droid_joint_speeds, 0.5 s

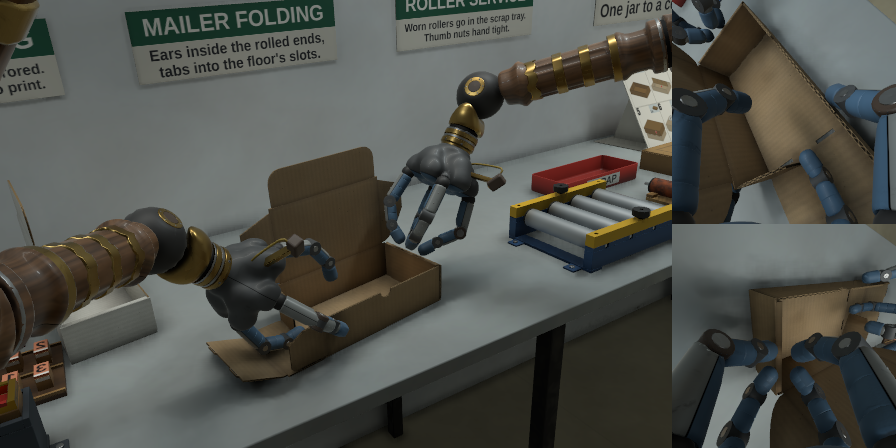R joints 57 57 -106 87 90 -58 -28, 625 -137 887, -6 58 -81, 60 67 43, 26, tips 0 -23 175, 23 2 175, 1 22 174, -22 -2 174. L joints 72 42 -111 91 85 -48 22, 584 86 849, 13 -74 -66, -99 -16 0, 137, tips 0 72 179, 60 0 178, 0 -84 179, -39 1 176. Torso joints 527. Base. Camera -94 362 1283, 83 -41 -38, -47 -88 -8

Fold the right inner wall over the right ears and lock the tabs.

[-0.01, -0.28, 0.28, -0.59, 0.69, -0.34, -0.85, 0.78, 0.000, -0.008, 0.002, 0.010, -0.002, 0.003, 0.000, 0.008, 0.003, -0.008, 0.000, 0.003, 0.00, 0.00, 0.00, 0.00, 0.00, 0.00, 0.00, 0.31, 0.000, 0.000, 0.000, 0.000, 0.000, 0.000, 0.000, 0.001, 0.000, 0.000, 0.000, 0.000, 0.000, 0.000, 0.000, 0.000]
